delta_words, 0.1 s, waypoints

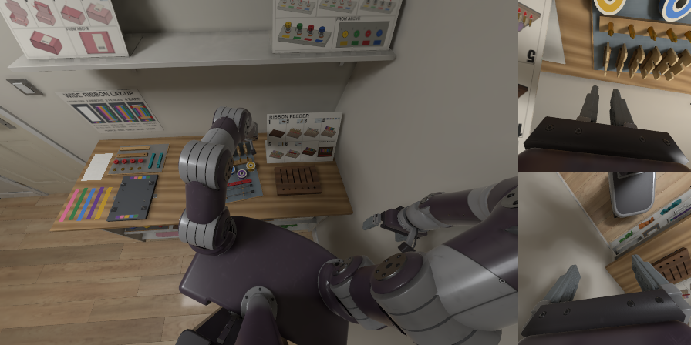R 417 605 130, 0 100 0, -93 0 36, 94. L -71 733 659, -15 83 54, -99 -9 -15, 24. Base. Head 21 59. Camera 913, 0 86 51, 100 0 0

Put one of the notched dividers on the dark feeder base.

R right 0 L left 20 down 43 away 53 tipaway 6 ccw 3 tipright 3 B500500500 E496500
